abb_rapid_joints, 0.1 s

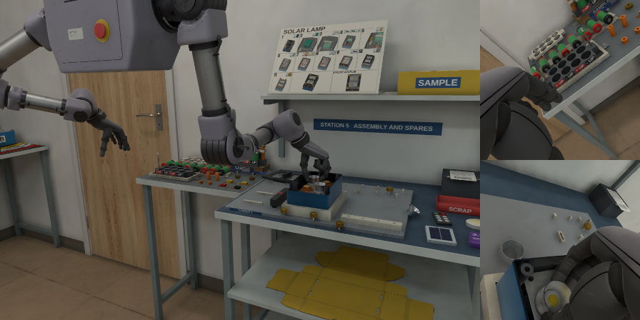R joints 4 2 91 -24 -68 49, 486 -354 96, 0 1 -100, 71 -70 0, 31, tips 15 25 125, 23 71 125, 5 70 125, -12 43 56, -28 40 51. L joints -53 51 136 0 -46 51, 275 360 178, 0 0 -100, -100 0 0, 96, tips 15 12 123, 26 -105 124, 5 -106 125, -16 -106 122, -40 -102 103. Torso joints 569. Base. Camera -677 -713 451, 85 47 -23, 48 -88 -3
T_ROB_R: MoveAbsJ [3.7,2.2,90.6,-24.3,-68.4,48.9], vmax, fine, tool0;
T_ROB_R: g_MoveTo 30.8;
T_ROB_R: Set_thumb [15.0,24.6,124.7];
T_ROB_R: Set_index [22.6,70.5,125.0];
T_ROB_R: Set_middle [5.0,70.2,125.1];
T_ROB_R: Set_ring [-11.8,43.0,55.9];
T_ROB_R: Set_little [-27.7,40.1,51.0];
T_ROB_L: MoveAbsJ [-52.6,51.4,135.7,0.5,-46.0,51.1], vmax, fine, tool0;
T_ROB_L: g_MoveTo 96.0;
T_ROB_L: Set_thumb [15.0,12.0,123.1];
T_ROB_L: Set_index [25.9,-105.4,124.4];
T_ROB_L: Set_middle [5.0,-106.2,125.3];
T_ROB_L: Set_ring [-16.1,-106.4,121.7];
T_ROB_L: Set_little [-39.7,-102.0,103.2];
Set_torso [568.8];
Set_base [0.0,0.0,0.0];

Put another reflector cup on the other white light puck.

T_ROB_R: MoveAbsJ [3.7,2.2,90.6,-24.3,-68.3,48.9], vmax, fine, tool0;
T_ROB_R: g_MoveTo 32.0;
T_ROB_R: Set_thumb [15.2,24.2,124.4];
T_ROB_R: Set_index [22.6,71.2,124.8];
T_ROB_R: Set_middle [5.0,71.0,124.8];
T_ROB_R: Set_ring [-11.7,42.2,55.9];
T_ROB_R: Set_little [-27.6,39.4,51.0];
T_ROB_L: MoveAbsJ [-52.6,51.5,135.7,0.4,-46.0,51.2], vmax, fine, tool0;
T_ROB_L: Set_thumb [15.0,11.9,123.1];
Set_base [-0.1,-0.2,0.0];
